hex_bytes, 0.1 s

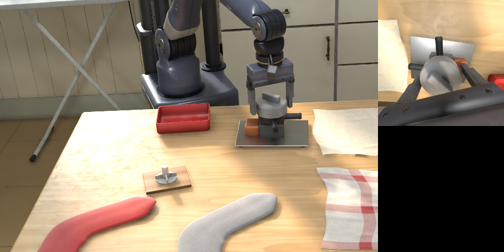R 146 752 1485, 0 100 1, -97 0 -25, 91. Camera 840, -4 47 88, 100 9 0

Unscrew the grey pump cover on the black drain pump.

8007FF8007EA80AA032D1
